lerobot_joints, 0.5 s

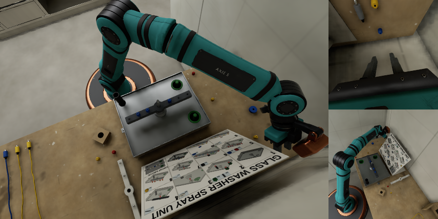R joints -45 23 78 -27 47 44, 779 616 118, 62 15 -77, -24 97 0, 36. Camera 725 220 712, -36 6 -93, 29 95 -6
{"j1.pos": -45.2, "j2.pos": 22.6, "j3.pos": 78.0, "j4.pos": -27.3, "j5.pos": 47.3, "j6.pos": 44.4, "grip.pos": 33}

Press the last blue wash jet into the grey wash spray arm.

{"j1.pos": -45.3, "j2.pos": 24.4, "j3.pos": 83.0, "j4.pos": -30.7, "j5.pos": 41.3, "j6.pos": 49.2, "grip.pos": 33}
